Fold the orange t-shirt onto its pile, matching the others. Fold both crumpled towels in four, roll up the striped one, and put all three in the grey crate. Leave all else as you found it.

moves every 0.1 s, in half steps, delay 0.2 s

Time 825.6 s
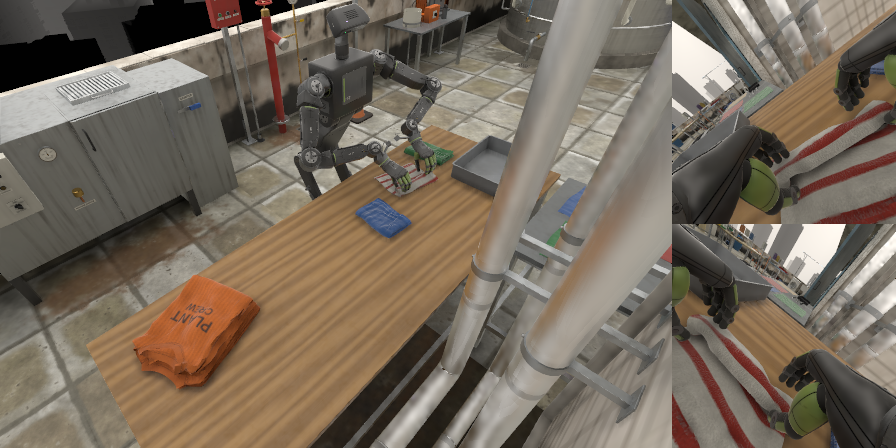C543 R570765602522597495579479442043t515518624i521576626m504576626r487577622l472579610e466722596 L600765630507597477442522578042t515482624i521425625m504425625r487424621l473422610e617701725

R507500493520500520500i500502500m500502500r500503500l500502500 L513500487517500517500t500502500r500498500l500499500
R504500496520500520500 L510500490517502517500t500501500i500499500m500499500
R503502497520500520500r501500500l501500499e534480489 L507502493517502517500m501500500r500500501
R503502497520502520500 L506504494517500517500m500501500
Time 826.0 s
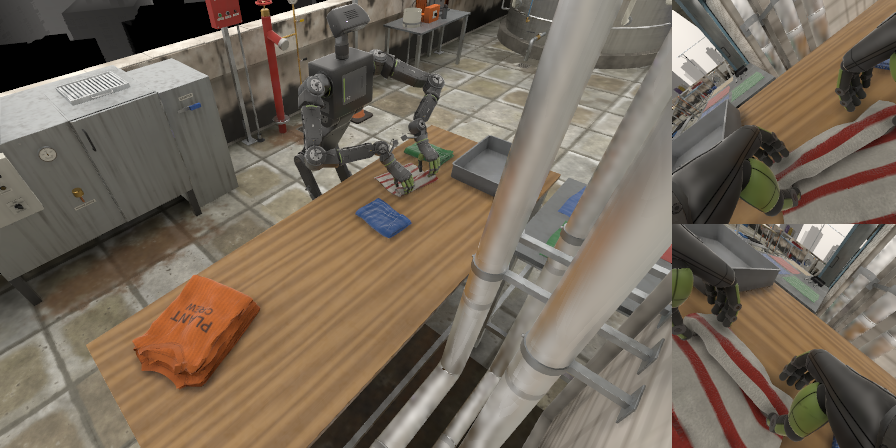C543 R571766601509599508581497441049t515515624i521578626m504579626r487579622l472581610e472719593 L602766627496599488440507580045t515483624i521423625m504423625r487423621l473421610e618697721

R501504499520502520500t500501500m500499500r500499500l500499500 L506504494517500517500t500498500i500501500m500501500r500501500l500501500
R501506499520500520500i500499500 L504506496517500517500t500499500
R501508499518500518500 L503506497517500517500t500499500r500504500l500504500
R501506499516500516500 L501504499514500514500r500501500l500501500e496490476
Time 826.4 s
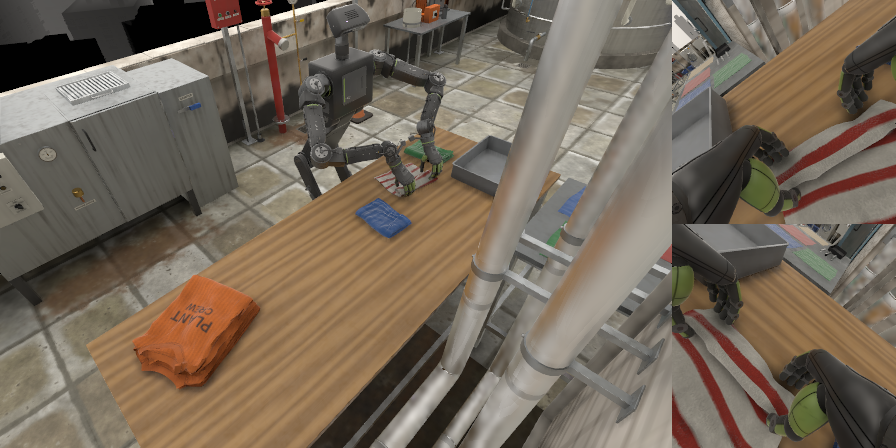C543 R571767601492597525579521442049t515515624i521579626m504579626r488579622l472581609e480715592 L604767626481598503441486580044t515483624i521423625m504424625r487423622l473421610e618693715

R500504500511500511500 L500502500510500510500
hold
Lr500499500
hold
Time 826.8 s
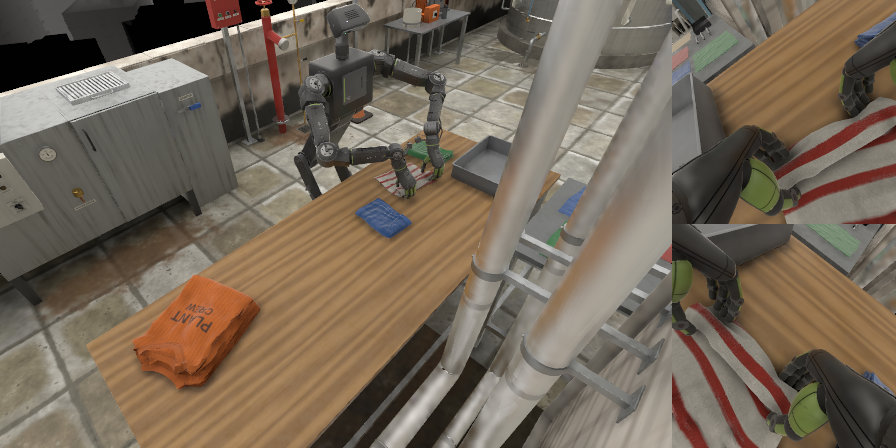C543 R572769600482592535576535445048t515515624i521578626m504578626r487579622l472581609e484714592 L604769626471595512443473578044t515483624i521424625m504424625r487424622l473422610e617692711

hold
hold
hold
R497498503494500494500t500503500i500498500m500498500r500493500l500493500 L499500504496500496500t500497500i500502500m500501500r500505500l500505500
R494500506489500489500t500509499i500495499m500497499 L497500506492500492500t501492499i500504500m500502500
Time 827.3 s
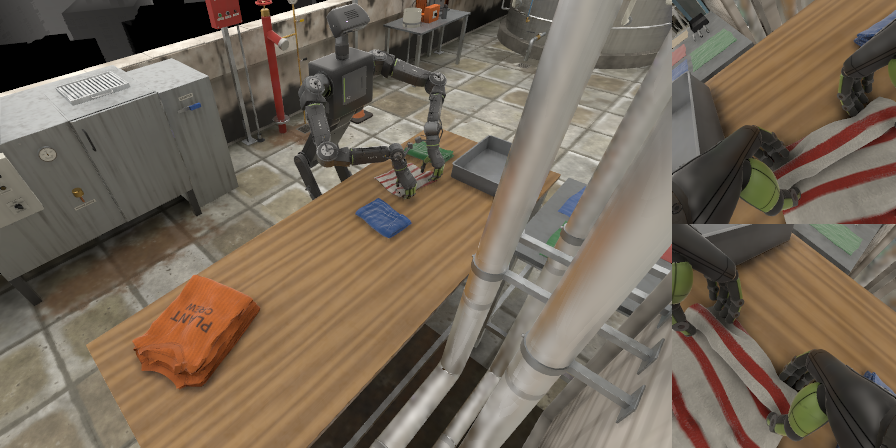C543 R571769601482592534576535445048t515515624i521578626m504578626r487579622l472581609e484714592 L604769626471595512443474578044t515483624i521424625m504424625r487424622l473422610e617692711

R494502506487500487500t501518497i500490498m500494498r500494500 L494500506490500490500t500496500i500502500m500501500r500505500
R496502504489500489500t500503500i500496500m500496500r500498499l500499500 L494500503490500490500t501489498i500506499m500504499r500503500l500503500
R497502503490500490500t500505499i500496500m500497500r500496500l500497500 L497502503490498490500t500499500i500502500m500501500r500503500
R497502503490500490500t501514496i500491498m500494499r500495500l500495500 L497502503490498490500t500490498i500507499m500504500r500503500l500503500
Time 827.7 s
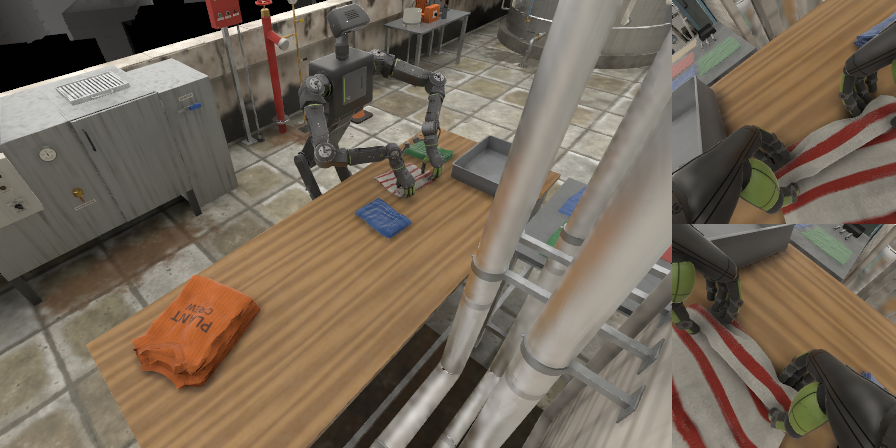C543 R571769601489596527578525443030t516528623i521571624m504573624r487572622l472574609e480716592 L604769626477597506442481579036t515477624i521427625m504425625r487429622l473427610e618693714

R497502503493500493500t502525492i500486497m500492498 L497500503493500493500t501481495i499512498m500506499r500503500
Rt502522493i500488497m501492498r500496500l500496500 L499498501t502474491i499515496m500509498l500503500
R500498500i500491498m501494499r500496500l500496500 L500498500t502480492i499512496m500508498r500504500l500504500
R500498500499500499500t501510497m500495499r500495500l500495500 Lt501488495i500509497m500506499r500505500l500505500
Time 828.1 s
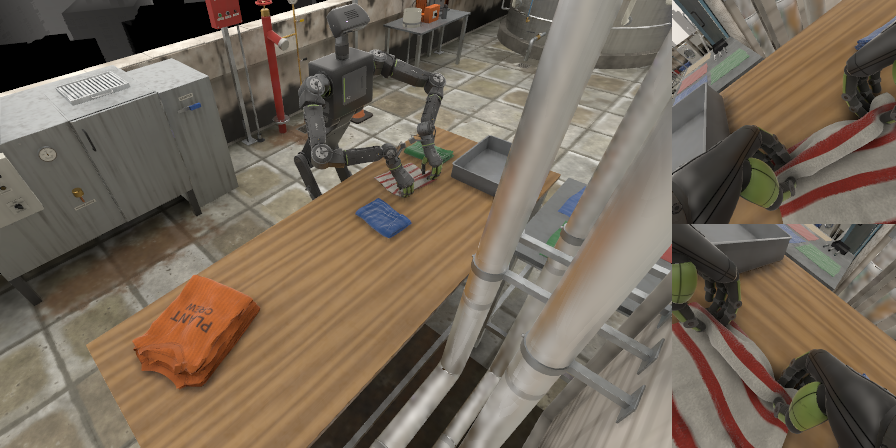C543 R571770601495597522579517442011t516539620i521563623m504567624r487568622l472570609e477717593 L604770626483599500441489580018t516465622i521435624m504430625r487432622l473430610e618694716

R500496500t501509497i499491498r500496500l501496500 L500498500501500501500t501489496
Rt501511496i499489497m500494499r500497500l501497500 Lt501487495i500511497m500504499r500503500l500503500
R500496500499500499500t501512495r500497500l500497500 Lt501485494i500512497m500505499r500503500l500503500
Rt501514494i500487496m500494498 L500496500t501484493i499514496m500506499r500503500
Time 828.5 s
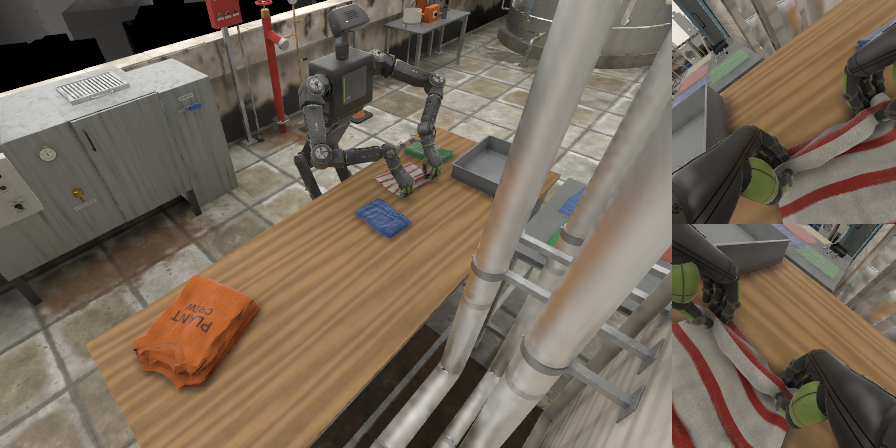C543 R571770601496598521579516441006t517542620i521563624m504564624r487562622l472564609e477717593 L604770626482598501441489580006t517458620i521438624m504436624r487437622l473435610e618694715

R499498501499500499500t502517493i500486496m500493498r500497500l500498500 Lt502483492i499515495r500503500l500502500
Rt502518492i499485495 L500496500501500501500t502482492i499515495m500506498r500503500l500502500
R499496501497500497500m501492498l500498500 Lt502481492i500516495m500506498l500502500
Rt502519491i499484494r500498499 L500498500501500501500t502481491r500502499l500502500
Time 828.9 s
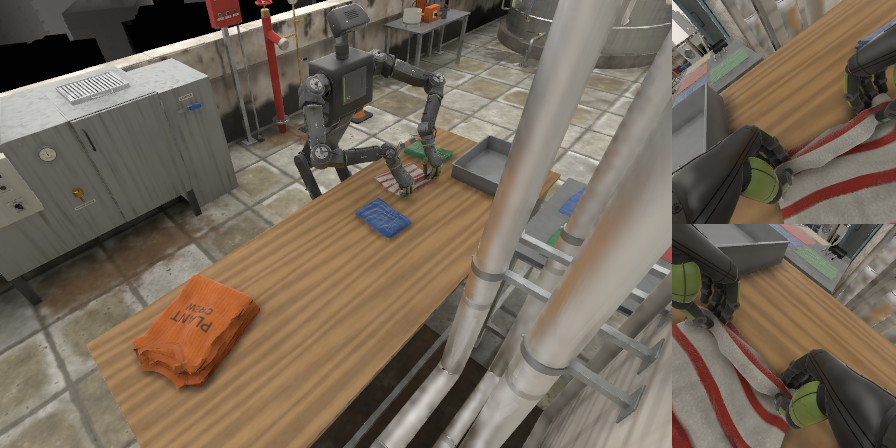C543 R571770600497598520580515441005t517542621i521562625m504562624r487560622l472561609e477717593 L604770626482598501441489580004t517458621i520439624m504438624r487440622l472438610e618694715

Rm500492497r500498499l500498500 L499498501t502480491i499517494m501507498r500502499l500502500
R500498500499500499500t502520491r500498499 L499496501499500499500r500503500
R503490497492500492500r500498500 L500490500492500492500i499517494l500502500e503494503
R507484493484500484500i499483494 L501486499484500484500t502479490i500518494m500507497e503500511
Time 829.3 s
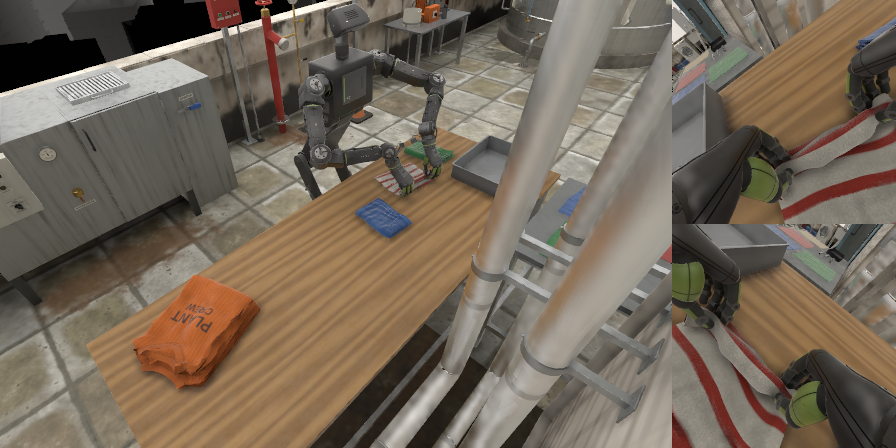C543 R571770600498598519580513441005t517542621i521562625m504561625r487558622l472559609e477717593 L604769626481598502441487580003t517458621i521439625m504439625r487442622l472441610e618694715

R508482492482500482500m501492497 L503484497482500482500m500508497
R510484490482498482500 L503486497483500483500r501502499
R511490489484500484500t502520491i500482494r500498499l500499500 L506488494486500486500t502478490i499519493l500501500
R513494487489500489500 L506492492489500489500
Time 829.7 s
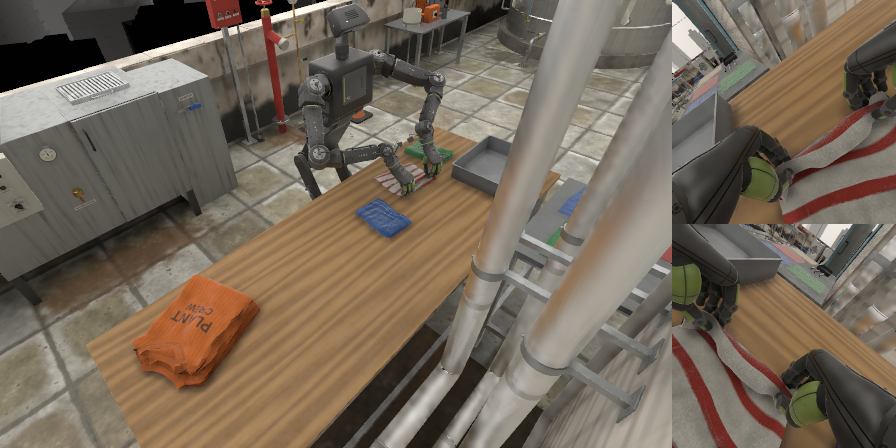C543 R574767598509599508580498441004t516543621i520563625m504561625r487558622l472558609e473719593 L605767625492599491440503580003t517457622i521439626m504440625r487444622l472443610e618695718

R514494486490500490500m500491497e506498500 L508494492490500490500m501508497r500502500
R514494486489500492500i500481493m500490496r501498500l500499500 L508496492490500490500t501478489i498520492l500501500
R514494486490500490500t502520490 L510496490490500490500m500509496
R514496486492500492500t502521490r501497500 L510496490490500490500r500502499
